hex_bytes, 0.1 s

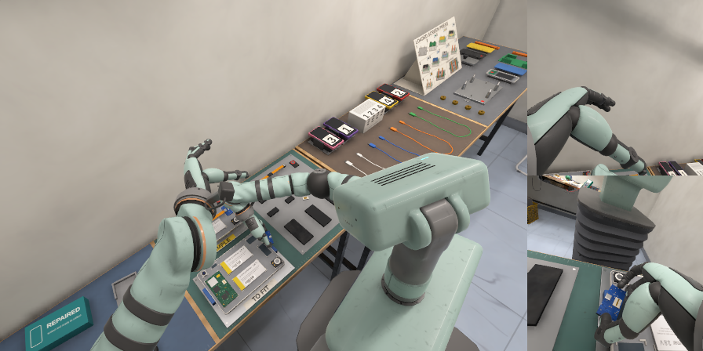R -48 890 530, 39 91 11, 27 -1 -96, 29, tips 13 12 91, 14 69 92, 5 37 53. L -102 379 398, 54 37 75, 73 24 -64, 81, tips 13 10 103, 18 -89 104, 3 -89 105. Base. Camera 942, -5 73 68, 100 7 0

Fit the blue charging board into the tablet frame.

7C683A7F2858805739D45800800800800800800800800800800800800800800800000800800800800800800800800800800800800
